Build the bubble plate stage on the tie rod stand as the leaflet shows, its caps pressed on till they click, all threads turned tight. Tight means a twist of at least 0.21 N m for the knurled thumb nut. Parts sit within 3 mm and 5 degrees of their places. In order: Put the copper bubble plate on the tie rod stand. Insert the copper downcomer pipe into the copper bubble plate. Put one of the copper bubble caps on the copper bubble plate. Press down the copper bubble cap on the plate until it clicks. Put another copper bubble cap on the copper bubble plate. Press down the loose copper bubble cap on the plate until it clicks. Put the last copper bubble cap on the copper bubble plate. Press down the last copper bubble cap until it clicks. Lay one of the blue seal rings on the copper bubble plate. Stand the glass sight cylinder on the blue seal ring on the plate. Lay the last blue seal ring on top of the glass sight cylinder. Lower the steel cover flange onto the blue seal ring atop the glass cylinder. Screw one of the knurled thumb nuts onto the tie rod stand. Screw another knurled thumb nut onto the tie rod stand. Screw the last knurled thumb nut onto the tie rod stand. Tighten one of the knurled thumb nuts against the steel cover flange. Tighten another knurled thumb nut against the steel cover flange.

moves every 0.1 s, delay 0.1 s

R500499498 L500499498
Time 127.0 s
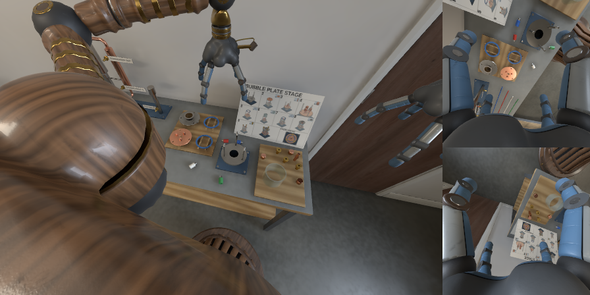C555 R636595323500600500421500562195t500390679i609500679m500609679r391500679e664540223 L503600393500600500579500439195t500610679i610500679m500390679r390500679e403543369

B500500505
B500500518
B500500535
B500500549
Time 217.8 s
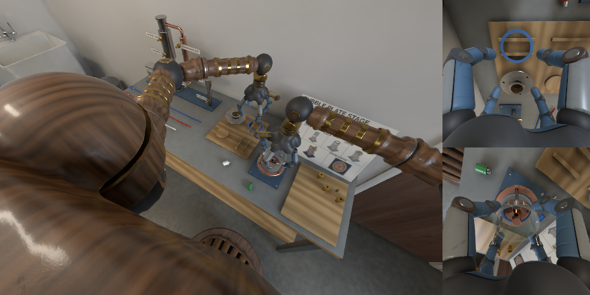C555 R566662347500600500575500567093t500443678i556500678m500556678r444500678e640586274 L550667427500600500520500402117t500569679i568500679m500431679r432500679e454585386

Ri483498496m500484496r517499496
R500499499
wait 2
R500500498t500506499i492499499m500492499r509499499
Rt500501500i499500500m500499500r501500500
Rt500499500i501500500m500501500r499500500
Rt500498500i501500500m500501500r498500500
Rt500498500i502500500m500502500r498500500
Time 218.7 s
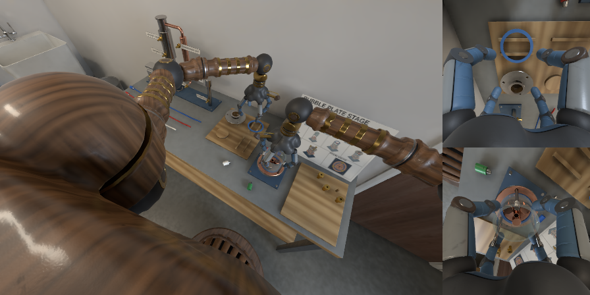C555 R566662347500600500575500566096t500442679i558500679m500558679r442500679e640587274 L550667427500600500520500402117t500569679i568500679m500431679r432500679e454585386

Rt500497500i502500500m500502500r497500500
R500499499t500492500i509500500m500510500r492500500
Rm500509500r492500500
Ri507500500
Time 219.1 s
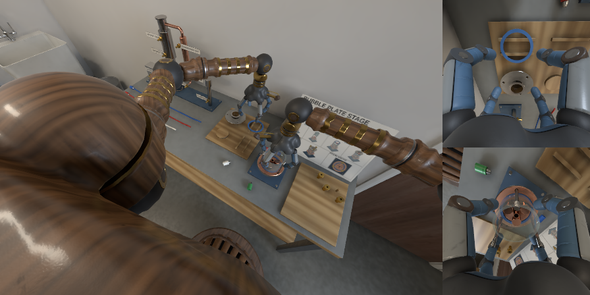C555 R566662347500600500575500566107t500436679i563500679m500563679r437500679e640587274 L550667427500600500520500402117t500569679i568500679m500431679r432500679e454585386

Rt500498500
hold
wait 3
R500490498t500505500i495500500m500495500r506500500
R500478498t500511500i489500500m500489500r511500500
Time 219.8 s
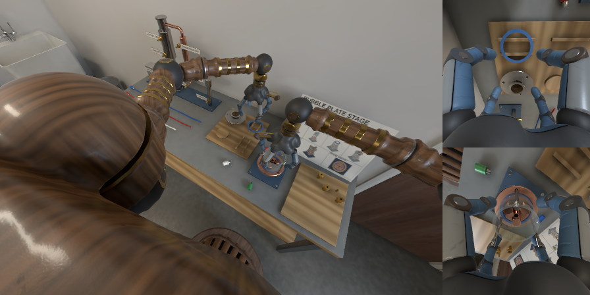C555 R566662347500600500575500566115t500433678i567500679m500567679r433500679e640587274 L550667427500600500520500402117t500569679i568500679m500431679r432500679e454585386

R501463499500498500500t500512500i488500500m500488500r512500500e501478504
R501452498500495500500t500512500i488500500m500488500r512500500
R504456496500488500500t500511500i488500500m500488500r512500500
R510468492499480500500t500511500i488500500m500488500r512500500
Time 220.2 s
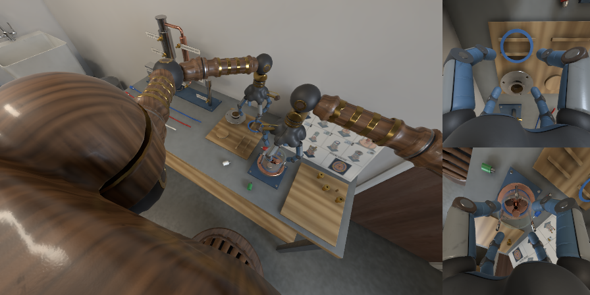C555 R566645347500600501570499571087t500448679i554500679m500554679r447500679e642576274 L550667427500600500520500402117t500569679i568500679m500431679r432500679e454585386

R523485486499475500500t500511500i488500500m500488500r512500500e515491483
R536499479500473500500t500511500i488500500m500488500r512500500e523496471
R543506474500472500500t500511500i488500500m500488500r511500500e527502462
R545509473500471500500t500503499i495500498m500495498r505500498e525505460
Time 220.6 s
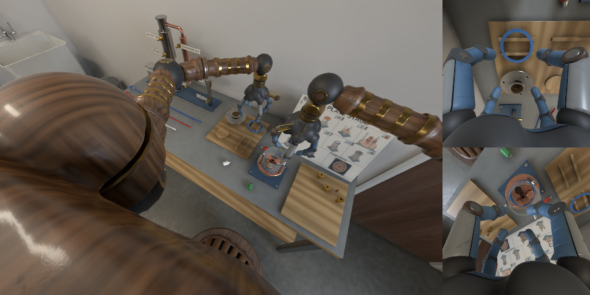C555 R576639341500600501543499590061t500460679i541500679m500541679r459500679e648573266 L551667427500600500520500402117t500569679i568500679m500431679r432500679e455585386

R544510473499470500500t500501500i499500500m500499500r502500500e523506459
R543511474499470500500t500501500i499500500m500499500r502500500e520505460
R543512475500470500500t500506499i492500498m500492498r508500498e518503459
R544513474500470499500t500501500i499500500m500499500r501500500e516502459
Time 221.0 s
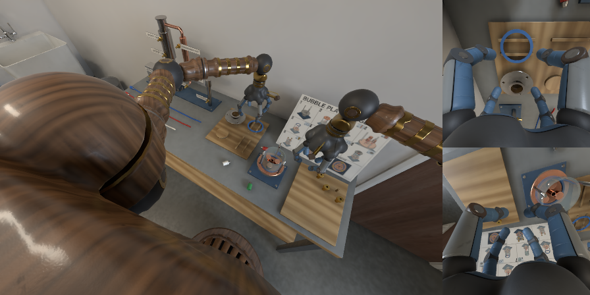C555 R595644330500600501499499600052t500465678i536500678m500536678r465500679e659575247 L550667427500600500520500402117t500569679i568500679m500431679r432500679e454585386

R544514474500471499500t500501500i498500500m500498500r502500500e514504458
R543515474499471500500t500505499i494500498m500494498r507500498e511503461 L502499498
R542516474499470500500t500501500i499500500m500499500r501500500e509502462 L508500493
R542518475500470499500t500504499i494500498m500494498r506500498e507504463 L514503488
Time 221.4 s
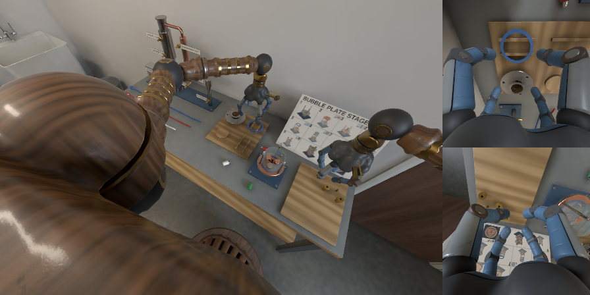C555 R614651319499600500454499589043t500469678i531500678m500531678r470500678e665576228 L551667427500600500520500402117t500569679i568500679m500431679r432500679e454585386

R542519475500470499500t500497501i504500502m500504502r495500502e506503463 L516509487
R540520476500471500500t500497501e504501467 L514517489
R533520480500473499500e502504474 L508529493
R525520485500477499500e500506485 L502538497
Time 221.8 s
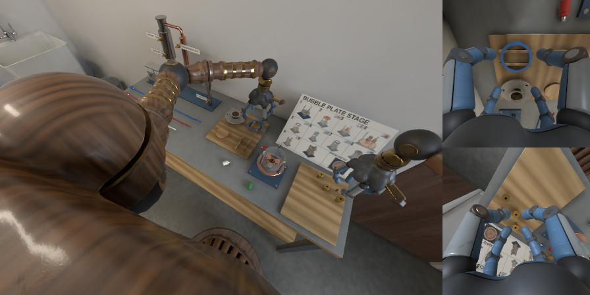C555 R635661308499600500417499555044t500468678i532500678m500532678r469500678e668578208 L557673423500600500520500402117t500569679i568500679m500431679r432500679e460589386

R512521492500482499500 L499536500
R503521498500487499500 L498529500
R499517500500493499500 L499520499
R498511499 L499513499e506507498
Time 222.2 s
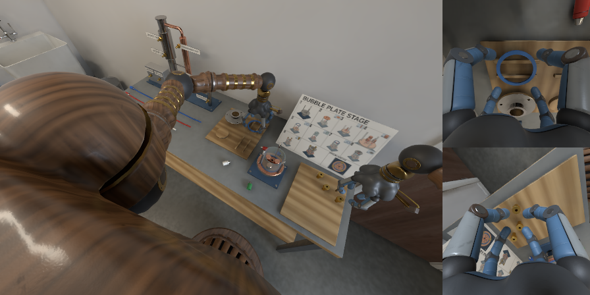C555 R640671305500600500405500532046t500467679i533500679m500533679r468500679e667581206 L557688422500600499520499402117t500569679i568500679m500431679r432500679e462597384

R499505499 L499506499e506501500
R499501499 L499501499
hold
hold
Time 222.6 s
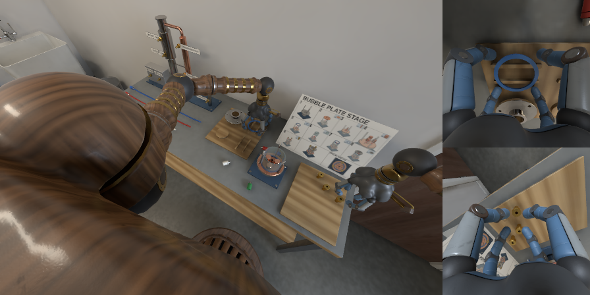C555 R640673305500600500405500532046t500467679i533500679m500533679r468500679e667582206 L558691422500600500520500402117t500569679i568500679m500431679r432500679e462597384

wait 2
R499499500
R498499500
hold
R499499500
hold
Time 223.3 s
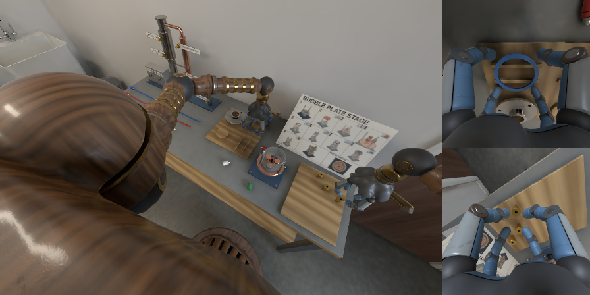C555 R639673305500600500405500532046t500467679i533500679m500533679r468500679e667582206 L558691422500600500520500402117t500569679i568500679m500431679r432500679e462597384

hold
Lt500494500i494500500m500506500r506500500
Lt500489500i489500500m500511500r511500500
Lt500488500i488500500m500512500r512500500
Lt500499500i498500500m500502500r502500500
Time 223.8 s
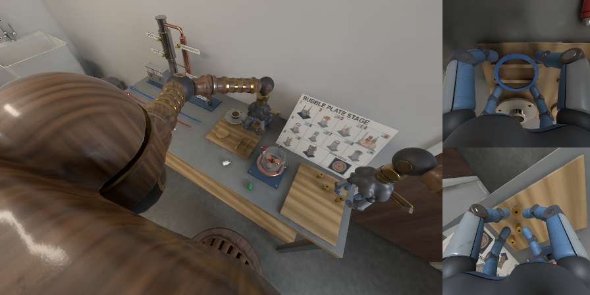C555 R639673305500600500405500532046t500467679i533500679m500533679r468500679e667582206 L558691422500600500520500402099t500559679i559500679m500440679r440500679e462597384

Lt500497499i494500499m500506499r506500499
Lt500494498i491500498m500509498r509500498
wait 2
L499489499
L499477498
L500468493
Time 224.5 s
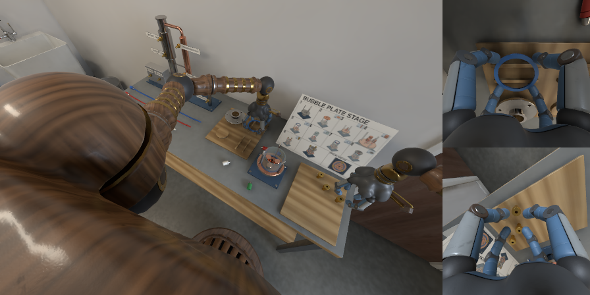C555 R639673305500600500405500532046t500467679i533500679m500533679r468500679e667582206 L557688422500600500520500402097t500558678i558500679m500442679r442500678e461595384

L502463483e497483504
L503462467e495482504
L504464453e495486503
L505466447e498487503
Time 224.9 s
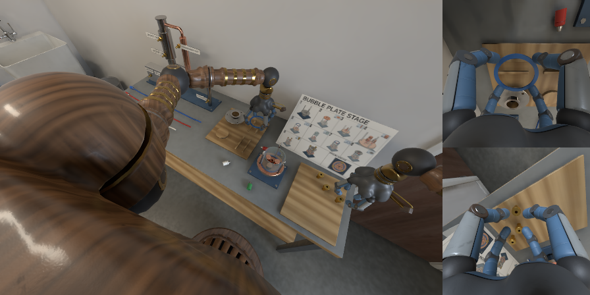C555 R639673305500600500405500532046t500467679i533500679m500533679r468500679e667582206 L558674414501600500520500402097t500558678i558500679m500442679r442500678e458589386

L506465445
L506465444
L506465445
L505465445e513487502
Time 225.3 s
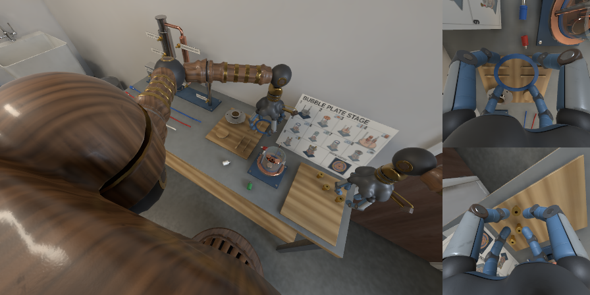C555 R639672305500600500405500532046t500467679i533500679m500533679r468500679e667582206 L561657388501600501520501402097t500558678i558500679m500442679r442500678e456582387

L506464444e516482503
L506465444
L505466445
L505469451
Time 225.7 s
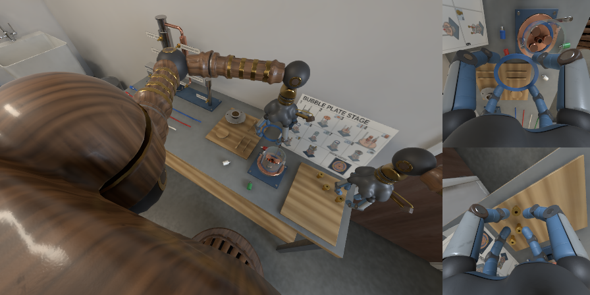C555 R639672305500600500405500532046t500467679i533500679m500533679r468500679e667582206 L563641364501600501520501402097t500558678i558500679m500442679r442500678e463574388

L504477460
L503495472
L501515484e511507498
L500526493
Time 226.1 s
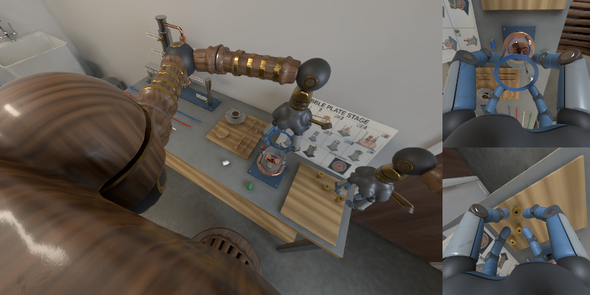C555 R639673305500600500405500532046t500467679i533500679m500533679r468500679e667582207 L565636349500600501520501402097t500558678i558500679m500442678r442500678e469574388

L499527498
L498522500
L498514500
L499506499
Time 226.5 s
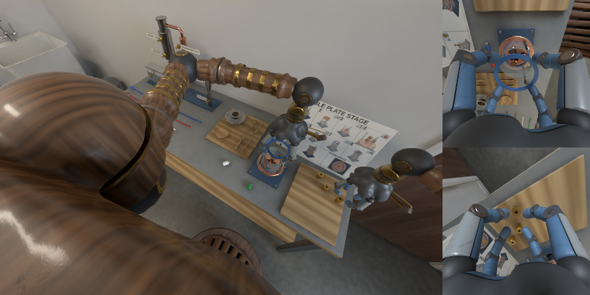C555 R639673305500600500405500532046t500467679i533500679m500533679r468500679e667583206 L565646348500600500520500402097t500558678i558500679m500442678r442500678e469579387

L499501499
hold
hold
hold
L499502500
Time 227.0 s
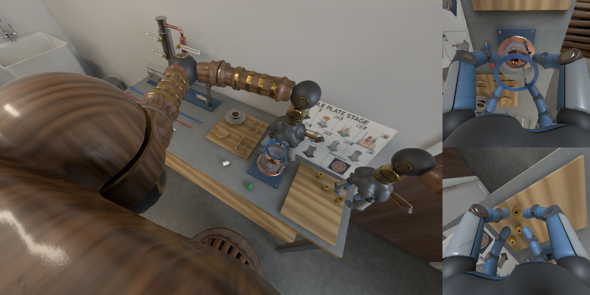C555 R639673305500600500405500532046t500467679i533500679m500533679r468500679e667583206 L565648348500600500520500402097t500558678i558500679m500442678r442500678e469581387

L499505500
L499507500
L499508499
L499509499e501502500
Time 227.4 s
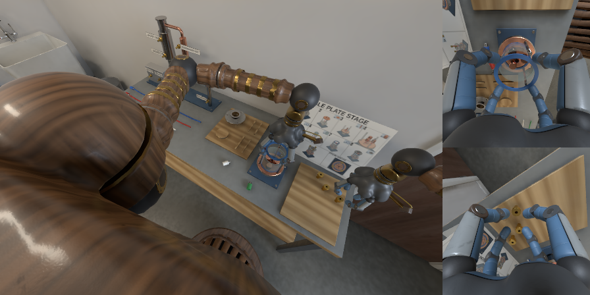C555 R639673305500600500405500532046t500467679i533500679m500533679r468500679e667583206 L565651348500600500520500402097t500558678i558500679m500442678r442500678e468582387

L499509499
L499510500
L499512500
L498512499
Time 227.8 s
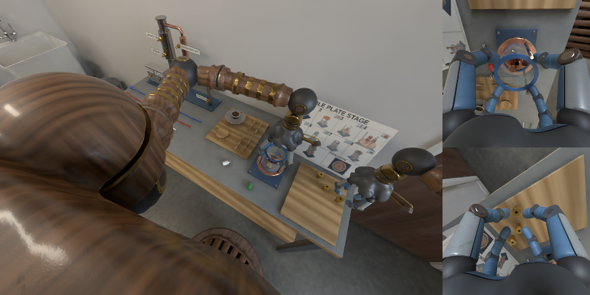C555 R639673305500600500405500532046t500467679i533500679m500533679r468500679e667582206 L565656348500600500520500402097t500558678i558500679m500442678r442500678e468584387

L498508499
L499503499
hold
hold
L499500500
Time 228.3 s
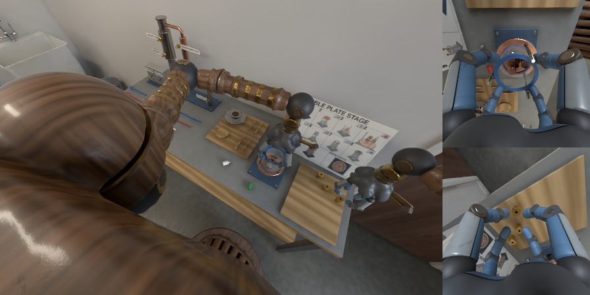C555 R639673305500600500405500532046t500467679i533500679m500533679r468500679e667582206 L565658348500600500520500402096t500558678i558500679m500442678r442500678e468586387

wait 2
Lt500497500i494500499m499506499r506499499
Lt500499500i498500500m500502500r502500500
Lt500501500i501500500m500499500r499500500
Lt500501500i501500500r499500500
Lt500502500i502500500m500498500r498500500
Lt500502500i503500500m500497500r498500500
Lt500506500i506500500m500494500r494500500
Lt500506500i507500500m500493500r493500500
Lt500505500i506500500
hold
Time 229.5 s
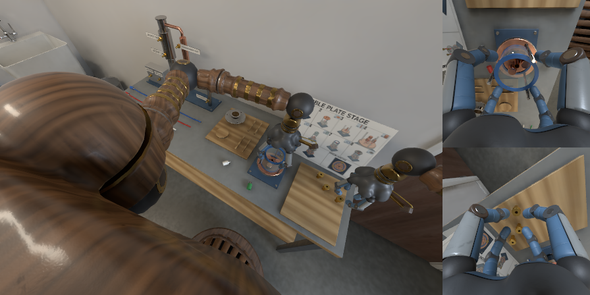C555 R639673305500600500405500532046t500467679i533500679m500533679r468500679e667582206 L565659348500600500520500402111t500566678i565500679m500434679r434500679e468586387

hold
hold
L499490499t500498500i497500500m500503500r503500500
L499479499t500492500i492500500m500508500r508500500
R499499499 L499466500t500488500i488500500m500512500r512500500e502481503
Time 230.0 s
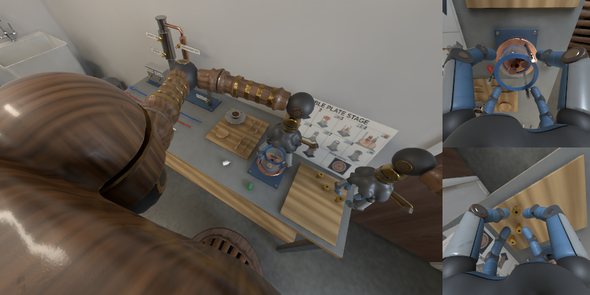C555 R639673305500600500405500532046t500467679i533500679m500533679r468500679e667582206 L565657348500600500520500402114t500567678i567500679m500433679r433500679e468585387

L498459501500501500500t500489500i488500500m500512500r512500500e503475503
L496465506500502500500t500499500i497500500m500503500r503500500
L493478514500502500500t500496500i492500499m500508499r508500499
L487495529500502500500i496500500m500503500r504500500
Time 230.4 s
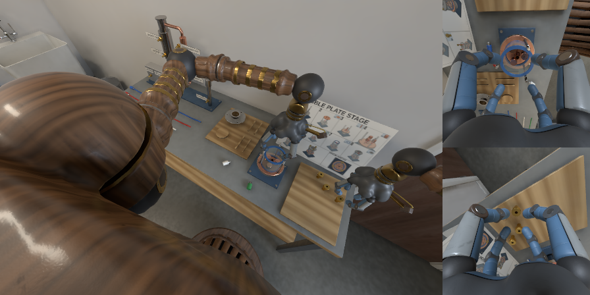C555 R639673305500600500405500532046t500467679i533500679m500533679r468500679e667582206 L565642349501600500518500402090t500555678i555500679m500445679r445500679e468576388

L481508543500503500500t500497500m500503500
L477513552500504500500e466503499
L476513554500504500500t500499500i497500500m500503500r503500500e468501498
L476513555500503500500t500495499i493500498m500507498r507500498e472503497
